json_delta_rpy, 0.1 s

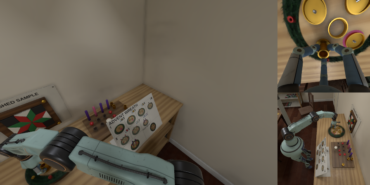R 588 368 72, 3 -1 -100, -66 -75 -1, 25, tips 0 -20 147, 17 10 147, -19 12 146. Base. Camera 31 148 782, 56 -57 -60, -71 -70 0

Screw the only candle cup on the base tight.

{"arm": {"position": {"x": -0.3, "y": -0.1, "z": 0.0}, "rotation": {"roll": -0.3, "pitch": 0.0, "yaw": 6.7}, "grip": 0.23, "index": {"index_x": 1.3, "index_y": 0.6, "index_z": 0.1}, "middle": {"middle_x": -1.3, "middle_y": 0.9, "middle_z": 0.1}}}
